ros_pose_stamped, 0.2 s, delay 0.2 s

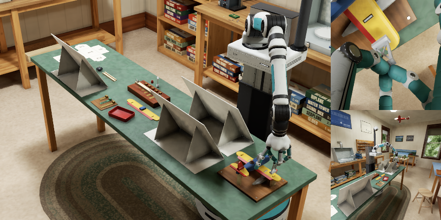R 522 470 146, 0 6 -100, 14 99 6, 3, tips 0 -7 132, 89 -29 145, 7 8 134, -6 8 134, -92 -30 144. Base. Camera 1987 1210 1395, -61 -59 -53, -70 72 0
pose: {position: {x: 0.5216, y: 0.4697, z: 0.1462}, orientation: {x: -0.070, y: -0.997, z: -0.031, w: 0.001}}
gripper: {position: 0.0029}
thumb: {thumb_x: 0.0000, thumb_y: -0.0074, thumb_z: 0.1321}
index: {index_x: 0.0893, index_y: -0.0292, index_z: 0.1452}
middle: {middle_x: 0.0068, middle_y: 0.0079, middle_z: 0.1344}
ring: {ring_x: -0.0065, ring_y: 0.0083, ring_z: 0.1340}
little: {little_x: -0.0923, little_y: -0.0304, little_z: 0.1441}
base: {forward: 0.0000, left: 0.0000, turn_left: 0.000}

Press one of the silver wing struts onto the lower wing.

pose: {position: {x: 0.5225, y: 0.4697, z: 0.1381}, orientation: {x: -0.070, y: -0.997, z: -0.032, w: 0.001}}
gripper: {position: 0.0000}
thumb: {thumb_x: 0.0000, thumb_y: -0.0026, thumb_z: 0.1282}
index: {index_x: 0.0891, index_y: -0.0293, index_z: 0.1453}
middle: {middle_x: 0.0029, middle_y: 0.0039, middle_z: 0.1309}
ring: {ring_x: -0.0035, ring_y: 0.0047, ring_z: 0.1304}
little: {little_x: -0.0922, little_y: -0.0304, little_z: 0.1442}
base: {forward: 0.0001, left: 0.0000, turn_left: 0.000}
